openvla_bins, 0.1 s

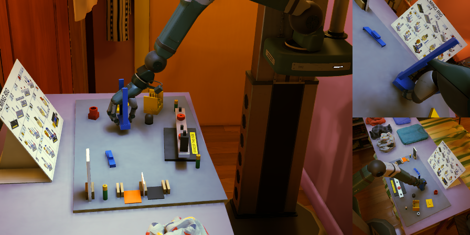R -185 8 1776, -5 87 50, -96 9 -25, 28, tips 15 25 124, 23 68 125, 6 68 125. Base. Camera 885, 4 -89 -46

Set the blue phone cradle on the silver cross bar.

128 126 127 128 128 128 35 128 128 128 128 128 128 128 128 128 128 128 128
